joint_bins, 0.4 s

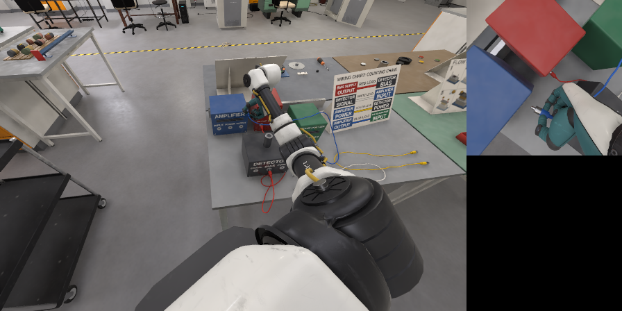R joints 34 41 77 41 -104 109, 514 -492 1022, 40 58 -71, -25 -67 -70, 1, tips 19 34 106, 19 56 108, 7 45 63, -10 43 56, -22 42 51. Torso joints 441. Base. Head -38 52. Camera 51 -52 1536, 48 -38 -79, -62 -79 0

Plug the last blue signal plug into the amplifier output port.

129 100 87 92 157 155 0 128 128 128 128 128 128 128 128 128 128 128 128 128 128 128 128 128 128 128 128 128
